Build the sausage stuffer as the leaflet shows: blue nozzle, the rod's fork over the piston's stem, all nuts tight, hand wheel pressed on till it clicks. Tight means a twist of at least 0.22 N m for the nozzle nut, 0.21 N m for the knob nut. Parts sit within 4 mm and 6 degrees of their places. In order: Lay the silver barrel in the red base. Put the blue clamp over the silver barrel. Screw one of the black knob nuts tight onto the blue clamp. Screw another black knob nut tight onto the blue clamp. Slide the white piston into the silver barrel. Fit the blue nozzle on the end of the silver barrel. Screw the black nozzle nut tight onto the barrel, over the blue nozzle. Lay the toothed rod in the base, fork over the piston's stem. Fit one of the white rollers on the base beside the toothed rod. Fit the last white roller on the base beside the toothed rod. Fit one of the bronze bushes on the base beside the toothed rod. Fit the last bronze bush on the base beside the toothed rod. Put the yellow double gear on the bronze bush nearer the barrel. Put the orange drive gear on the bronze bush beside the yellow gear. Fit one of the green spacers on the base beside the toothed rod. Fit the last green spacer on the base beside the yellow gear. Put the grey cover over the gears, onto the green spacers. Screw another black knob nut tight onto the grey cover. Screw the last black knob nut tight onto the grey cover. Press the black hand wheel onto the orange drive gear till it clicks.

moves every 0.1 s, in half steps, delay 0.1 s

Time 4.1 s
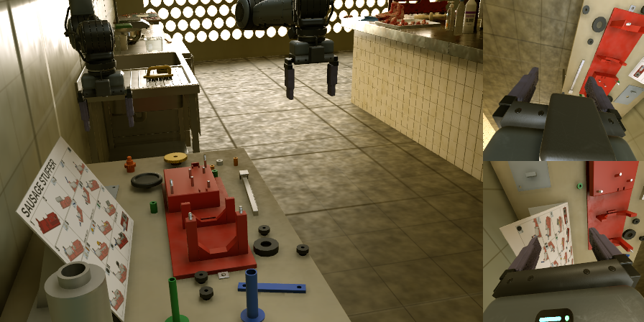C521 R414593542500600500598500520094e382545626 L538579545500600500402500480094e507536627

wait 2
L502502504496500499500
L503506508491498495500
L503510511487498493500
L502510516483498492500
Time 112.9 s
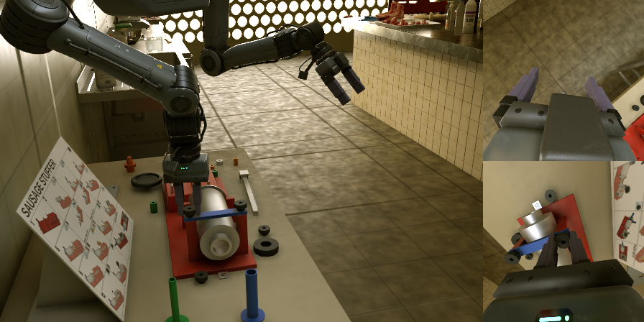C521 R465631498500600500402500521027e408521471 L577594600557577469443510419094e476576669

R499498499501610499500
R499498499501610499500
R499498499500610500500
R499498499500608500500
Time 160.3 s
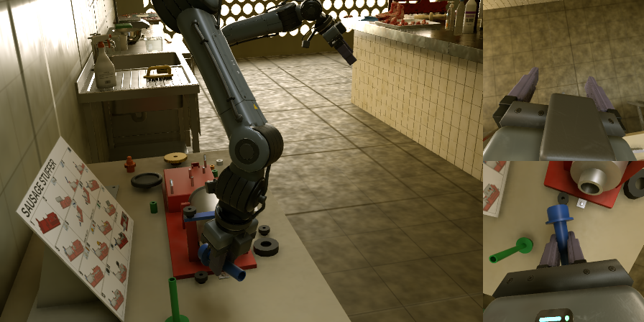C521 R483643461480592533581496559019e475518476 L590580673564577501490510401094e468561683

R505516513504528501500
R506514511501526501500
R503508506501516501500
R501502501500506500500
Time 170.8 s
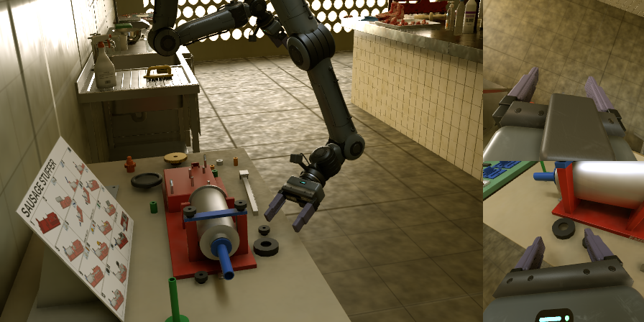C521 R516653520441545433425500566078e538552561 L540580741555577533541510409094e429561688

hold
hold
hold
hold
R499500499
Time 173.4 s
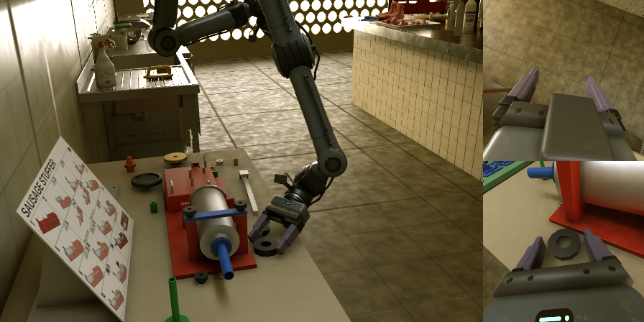C521 R506661509441545433425500566061e529557564 L540580741555577533541510409094e429561688

hold
hold
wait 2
R509502503503498497500
R509496503e502496486
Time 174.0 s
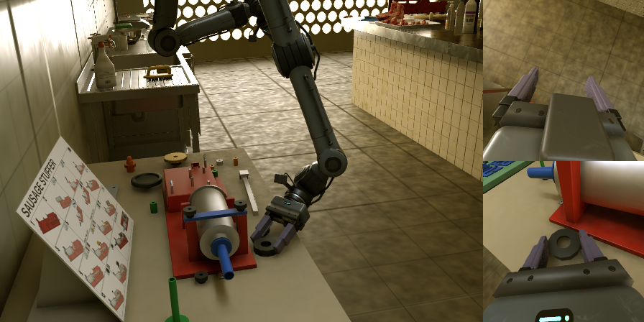C521 R507661509442546433424500565059e529557564 L540580741555577533541510409094e429561688

R507490507e508494486
R513494512503500497500e523488478
R504488504501500499500e537480472
R483462486496502504500e548466455
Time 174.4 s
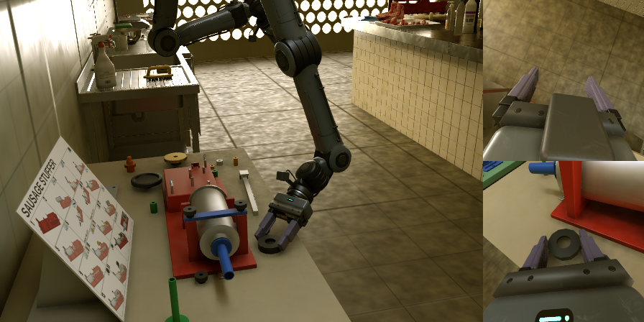C521 R508658511443548433424500565059e534554559 L540580741555577533541510409094e429561688

R478442482495502506500e554452430
R491434492497502503500
R502428504
R499414513e549430436
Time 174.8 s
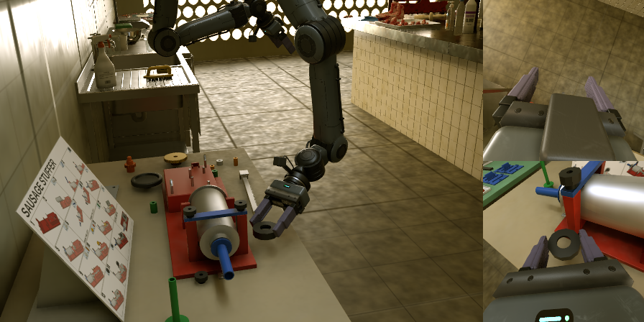C521 R506642509442546433425500566059e545542542 L540580741555577533541510409094e430561688

R488412530e554432460
R478424556e551452493
R467444579e543476524
R462460590e533496547
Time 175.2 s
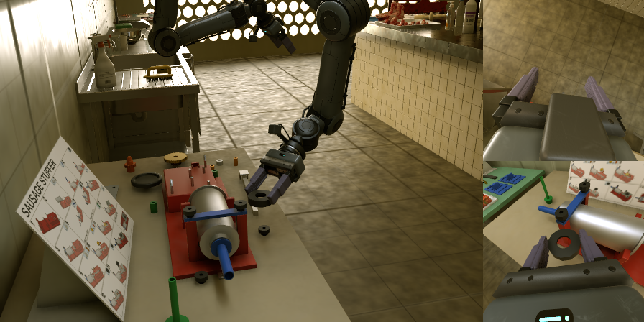C521 R501627522442546433425500566059e556531539 L540580741555577533541510409094e430561688

R461470597e524508559
R462476599e523512569
R464478587e520512566
R472482567e514508555
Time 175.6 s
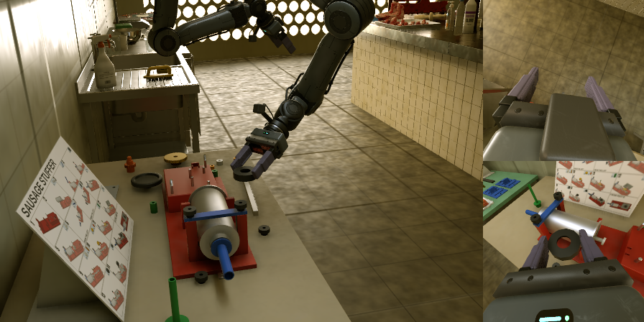C521 R492622542442546433425500566059e561533553 L540580741555577533541510409094e429561689

R483488542e510504539
R493496519e506500520
hold
hold
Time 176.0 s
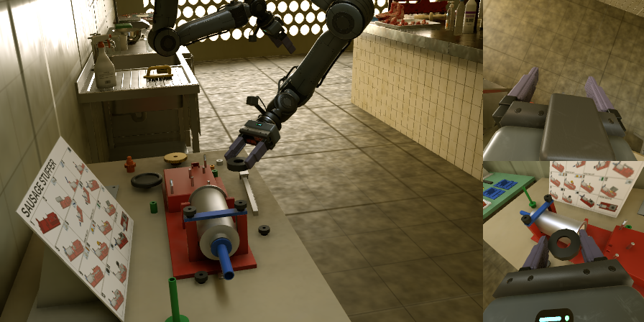C521 R491621546441545433425500566059e563533558 L540580741555577533541510409094e429561688

hold
B498499496
B492494483
B484489466
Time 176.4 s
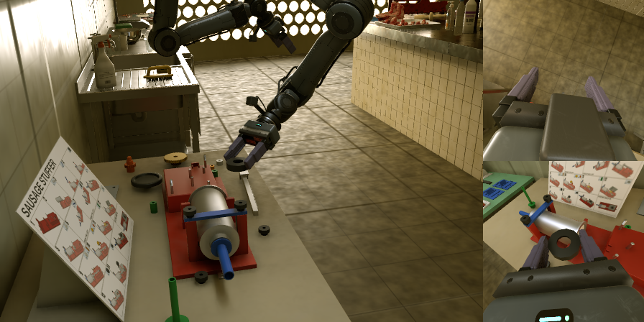C521 R489621545440546434426500567059e560533555 L542580739556576532539510409094e430561688

B477484450
B473482442
B472482441
B475484448
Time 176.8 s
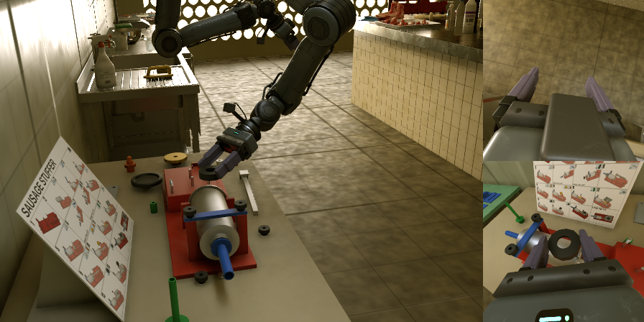C521 R467621529430545445438500579059e540533529 L552580712560577522524510403094e433561681

B482487461
B491493480
hold
hold
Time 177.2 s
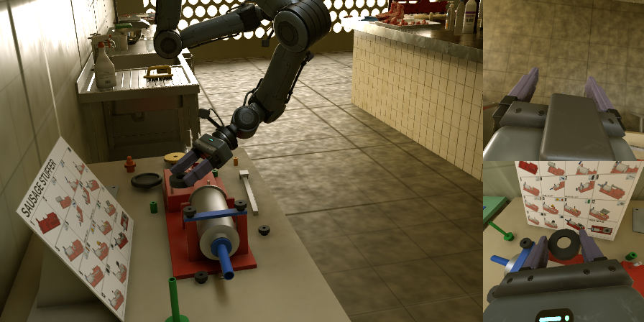C521 R457621524426546451444500583059e529533517 L555580700562577518516510402094e434561678

hold
hold
hold
hold
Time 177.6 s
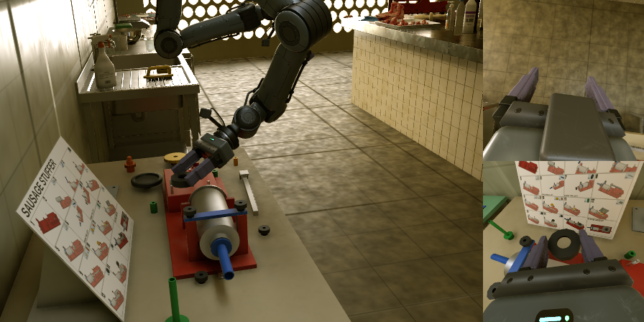C521 R457621524426546450444500583059e530533518 L555580700562577518516510402094e435561678

R507490481508496497500
R516480460520490494500
R526474434529486492500
R532478420539484490500
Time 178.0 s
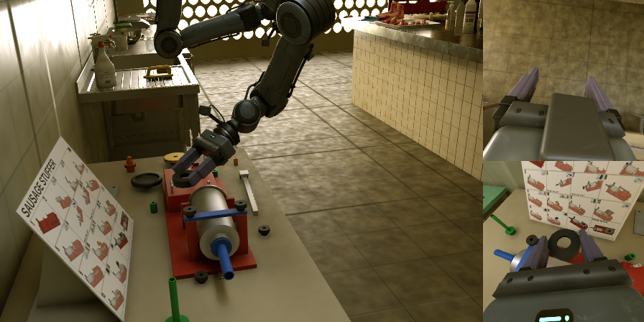C521 R462617514433558454437488577059e530524507 L555580700562577518516510402094e435561678

R534486411542482490500e445406374
R535494407542480487500e408408373
R537500406542480487500e389406385
R538502401542480487500
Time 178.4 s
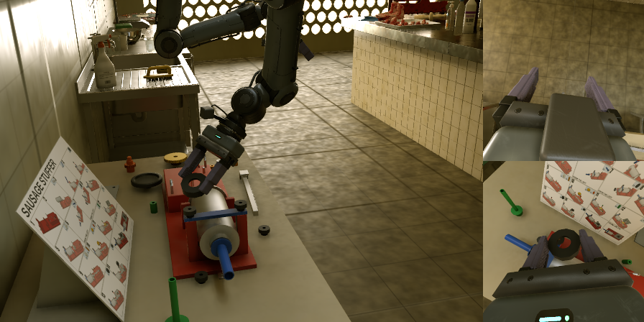C521 R469615496442574465427473563059e512503480 L555580700562577518516510402094e435561678

R539504400542480487500
R541504404542480487500
R538504407542480487500
R537506408542480487500
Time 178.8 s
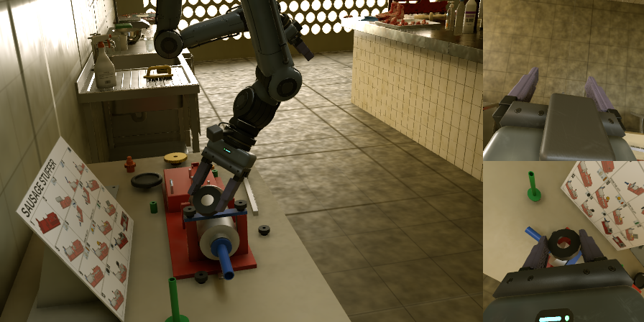C521 R477616475453587483417463541059e494485469 L555580700562577518516510402094e435561678

R534512414542480487500
R532522423542480487500
R528538435542480487500
R524554448542480487500
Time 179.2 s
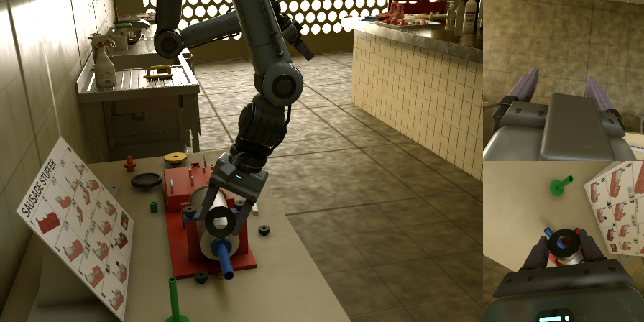C521 R484622458462592507409462516059e493485468 L555580700562577518516510402094e435561678

R520570464542480487500
R513580477539482487500e535612536
R507570490531486491500
R499552499522490494500
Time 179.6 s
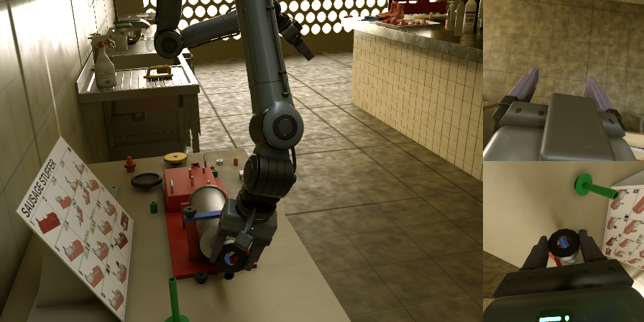C521 R488639452467589531406468491059e500507476 L555580700562577518516510402094e435561678

R504544498517492494500
R504544498517492494500
R499538507515494495500
R494522521508496497500
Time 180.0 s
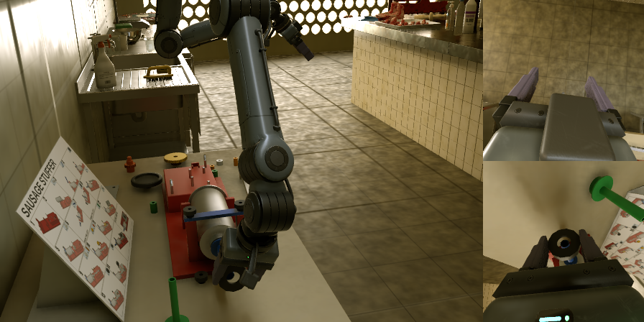C521 R487647454468586540405473482059e494527485 L555580700562577518516510402094e435561678

R495510523
R502500510
R499500504
hold
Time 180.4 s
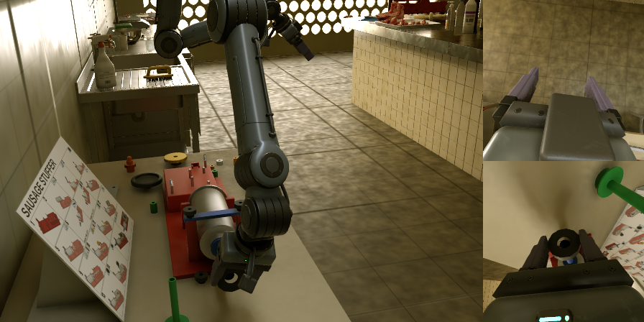C521 R487648456469586540405474482059e495525484 L555580700562577518516510402094e435561678

hold
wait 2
R503500500
hold
hold
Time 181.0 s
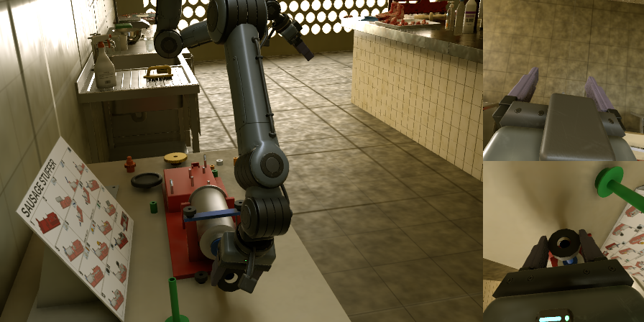C521 R487648456469586540405474482059e495525484 L555580700562577518516510402094e434561678

hold
R498504511
R495508520500498500500
R495508523
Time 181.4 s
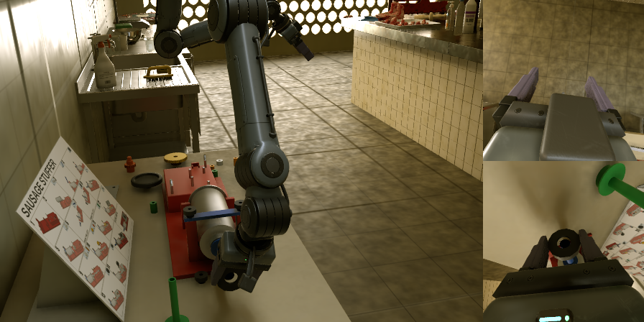C521 R487649458468586540405474481059e496524484 L555580700562577518516510402094e435561678

R496502521
R496498524
R495498528
R493500543
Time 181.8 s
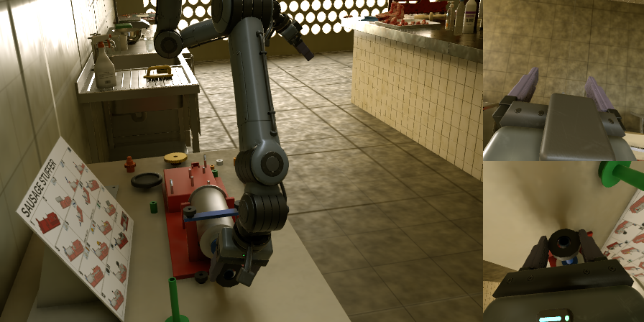C521 R486648461469587538405474481059e498520481 L555580700562577518516510402094e434561678

R490502560
R487506575
R484510587511502502500
R485508577
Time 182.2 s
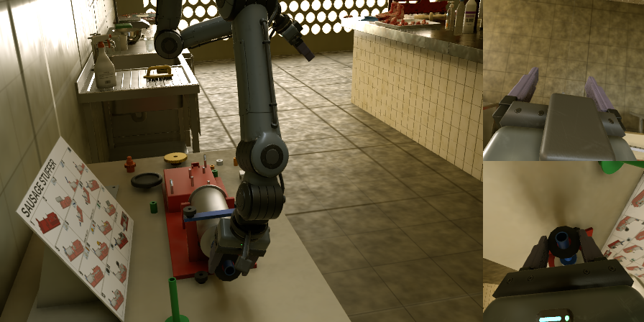C521 R484649473469587538405474481059e500515479 L555580701562577518516510402094e434561678

R494494533
R496494524
R495498531
R498498517
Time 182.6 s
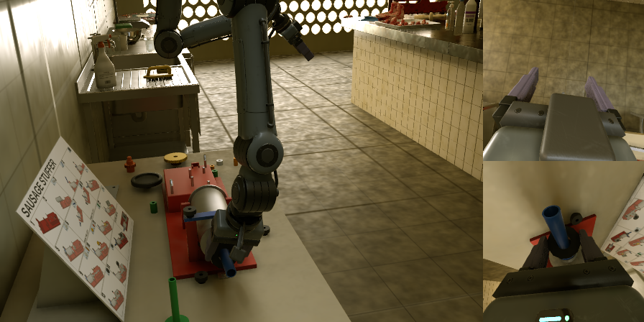C521 R483648481469586539405474481059e500512478 L555580700562577518516510402094e434561678

hold
R499500501
hold
hold
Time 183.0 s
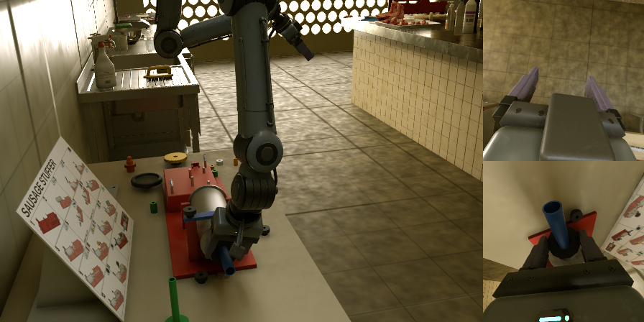C521 R483648481469586539405474481059e500512478 L555580700562577518516510402094e435561678

R499500504
R497500509
R496502513
R498502514
R500502503
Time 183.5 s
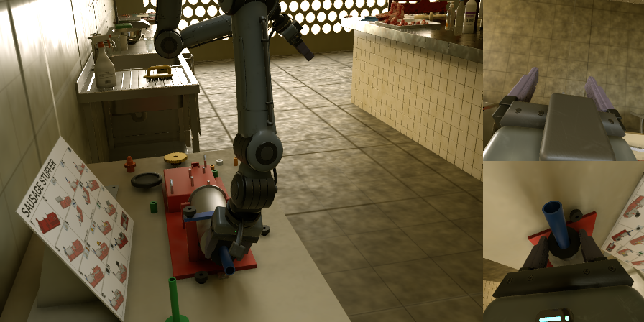C521 R483648481469587539405474481059e500511477 L555580700562577518516510402094e435561678

hold
hold
hold
hold
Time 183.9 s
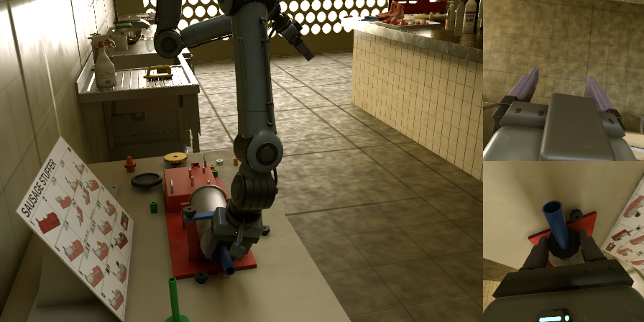C521 R483648481469586539405474481059e500512478 L555580700562577518516510402094e435561678

hold
R501502501506500497500
R500502500511500494500
R500500497515502490500
R501500496521504487500
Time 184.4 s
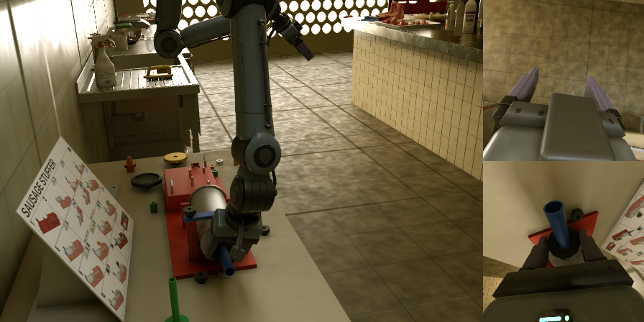C521 R483648481472585546404480480059e498514478 L555580700562577518516510402094e435561678

R503500497525502485500
R501500501525502485500
R501500501524502484500
R500498500524502484500
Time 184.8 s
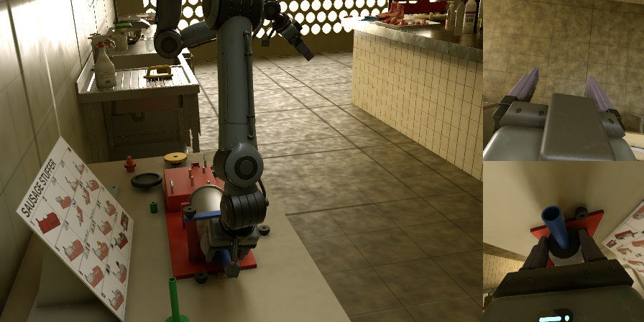C521 R483648481481578560403492479059e490522481 L555580700562577518516510402094e435561678

R500498503522504488500
R497500506518504490500
R496500507510502493500
R497500506
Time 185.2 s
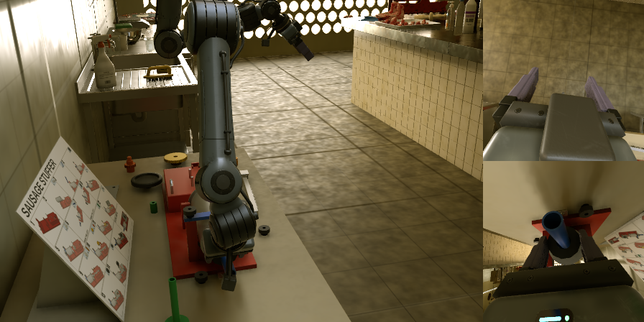C521 R483648481489569571402505481059e482531486 L555580700562577518516510402094e435561678

hold
R501500501
hold
R500500500
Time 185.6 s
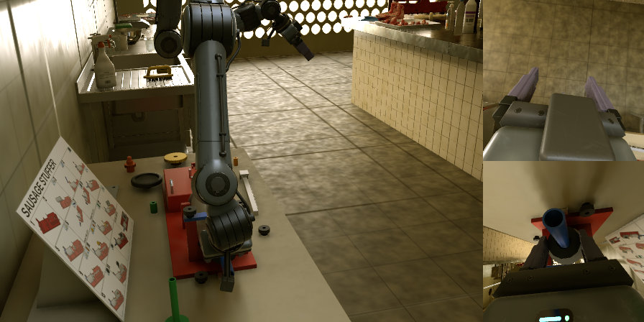C521 R483648482490569571402505481059e482531485 L555580700562577518516510402094e435561678

hold
R499500504
R499500510
R499500510
R499498504
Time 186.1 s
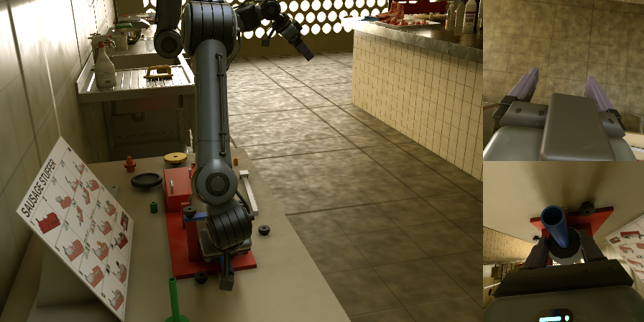C521 R483648484490569571402505481059e482530484 L555580700562577518516510402094e434561678

hold
hold
R499500501499500524500
R496500504496500545500
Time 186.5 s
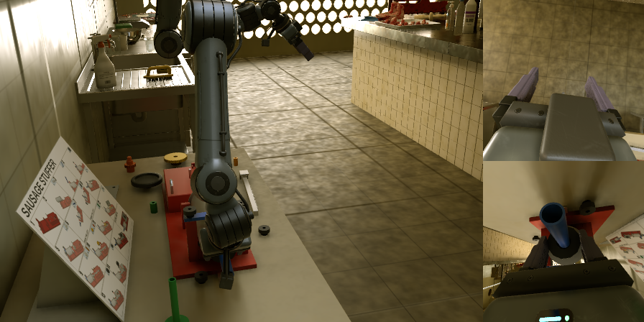C521 R482648484488569571402502481059e485530485 L555580700562577518516510402094e435561678

R502498504492498553500
R499498501490500554500
R496498502492500553500
R497498500493500548515
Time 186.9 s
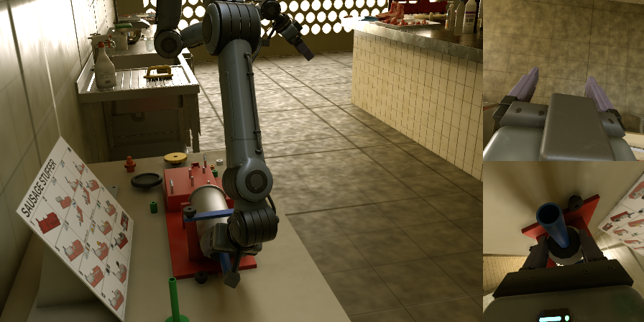C521 R481648484458563566411459482059e494535492 L555580700562577518516510402094e434561678

R500498500494500533500
R500498500
hold
hold
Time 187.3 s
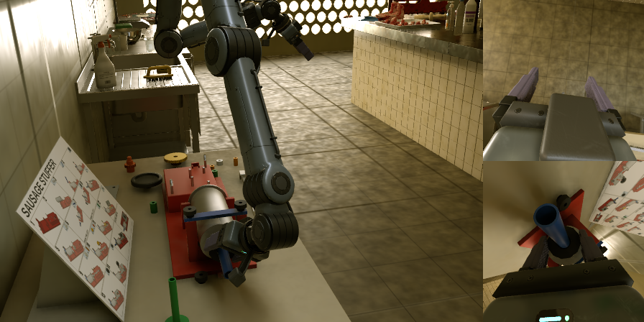C521 R482648484450558564417446484067e492544501 L555580700562577518516510402094e434561678

R501500499500498500500
hold
hold
hold
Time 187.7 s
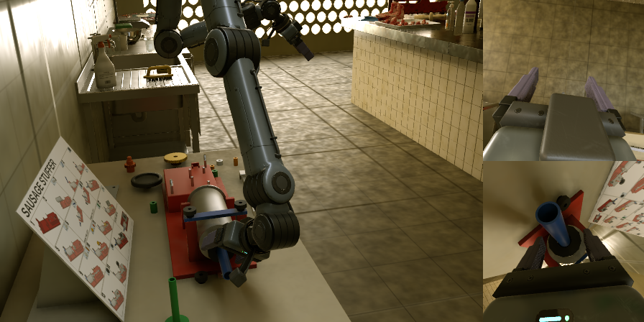C521 R482648483449558564417446483074e492544501 L555580700562577518516510402094e435561678

R506508497493500493500e536462468
R501506499488496489500e560430442
R498496496487490488500
R494496500488490489500e523442455
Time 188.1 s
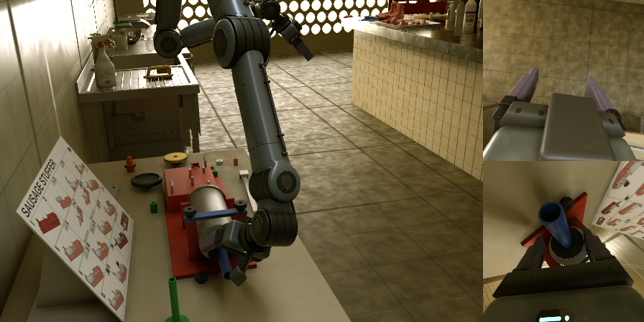C521 R482648483451564559415450484074e501532492 L555580700562577518516510402094e435561678

R497498500488492489500
R501502501487492488500
R501500499487492488500
R501500499487492488500e488466472
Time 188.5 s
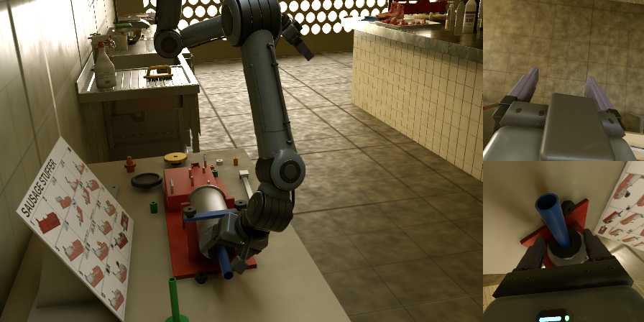C521 R481648483455575548411457483074e502522484 L555580700562577518516510402094e434561678

R500502500482490475500
R499504499475488457500
R504502496470488444500
R510500498467494436500
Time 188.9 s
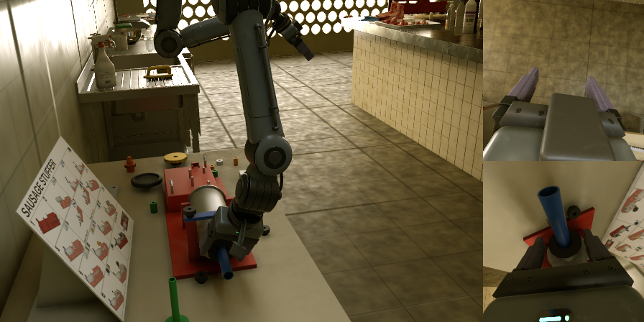C521 R481649483471590533405476481074e494509474 L555580700562577518516510402094e434561678

R510500501468500429500
R506498500481504427500
R504496498498504429500
R501496499507502435500
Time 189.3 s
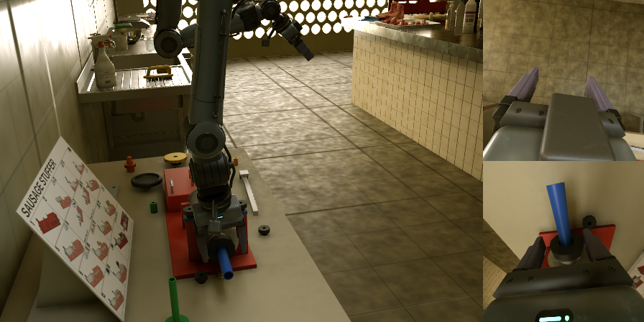C521 R484649483527595517406530481074e484510473 L555580700562577518516510402094e434561678

R500498503510500443500
R500498506510500449500e411582545
R502498504510500452500e396582561
R496498502507500463471
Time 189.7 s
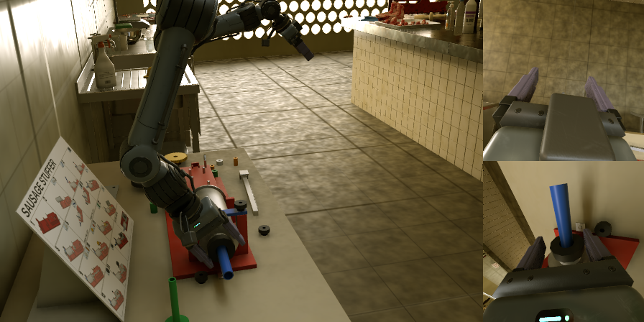C521 R485648483561576523425564485074e465527482 L555580700562577518516510402094e435561678

R493498502
R500500503499498504500
R501502501495498526500
R497504500494500541500
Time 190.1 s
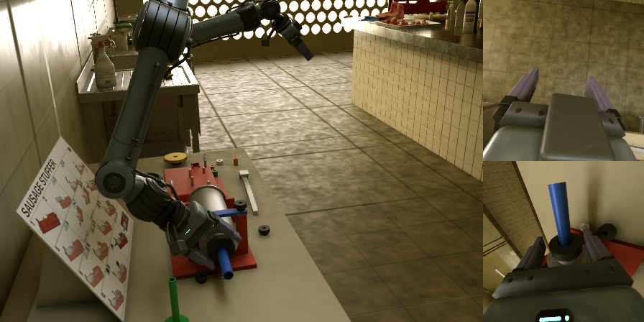C521 R484648483562575523426566485063e465526482 L555580700562577518516510402094e434561678

R496502502492500547500
R494500503493498548500
R494502503493500554500
R494502503491500563500
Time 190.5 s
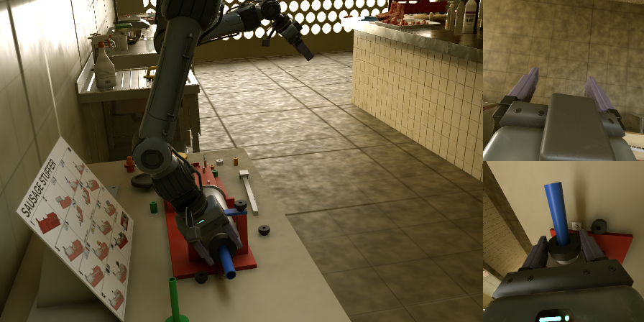C521 R483649483527595516407530481061e482510473 L555580700562577518516510402094e434561678

R496500504491500565500
R494500503489500567500e554486504
R492500503488502568500e560516518
R493500504488502568500e569544535
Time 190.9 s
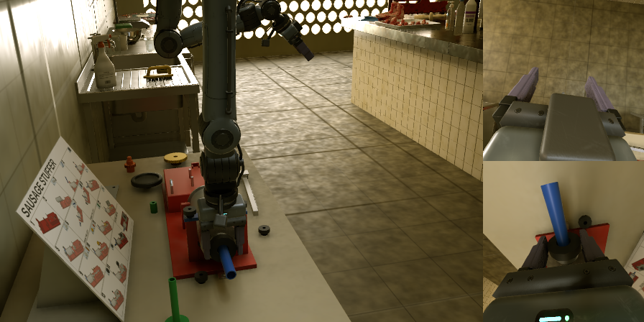C521 R482649483485599508403487480061e494505473 L555580700562577518516510402094e434561678

R496498504488502565500e574562550
R499498504490500557500
R497498503492500550500
R494498503490500548500
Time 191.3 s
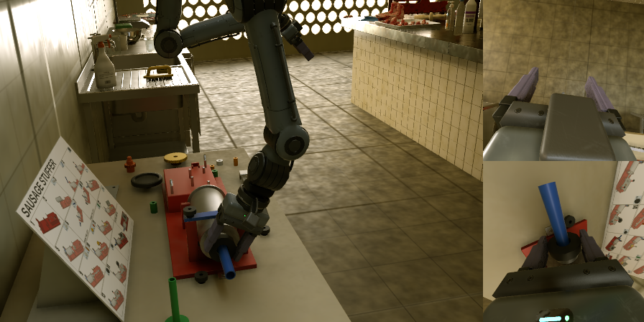C521 R481648483440580499421440484061e507520485 L555580700562577518516510402094e434561678

R497496503492500547513
R503496503494500530500
R503498500496498507500
R499502499502498483500
